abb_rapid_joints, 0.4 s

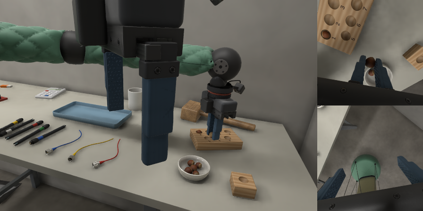R joints 88 54 -69 126 -80 106 -107, 603 -218 293, 0 0 -100, 0 -100 0, 110. L joints 84 18 -86 71 83 -90 44, 937 -2 91, 1 0 -100, -15 -99 0, 20. Torso joints 666. Camera 540 -405 387, 43 83 -36, 90 -44 4
T_ROB_R: MoveAbsJ [87.8,54.4,-69.5,126.0,-80.3,105.8,-107.3], vmax, fine, tool0;
T_ROB_R: g_MoveTo 110.0;
T_ROB_L: MoveAbsJ [83.9,18.2,-86.0,71.3,83.1,-89.5,44.1], vmax, fine, tool0;
T_ROB_L: g_MoveTo 19.5;
Set_torso [666.1];

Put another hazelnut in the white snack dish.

T_ROB_R: MoveAbsJ [87.8,54.3,-69.5,126.0,-80.3,105.8,-107.3], vmax, fine, tool0;
T_ROB_L: MoveAbsJ [83.3,18.7,-87.5,79.5,82.9,-88.9,34.6], vmax, fine, tool0;
T_ROB_L: g_MoveTo 14.6;
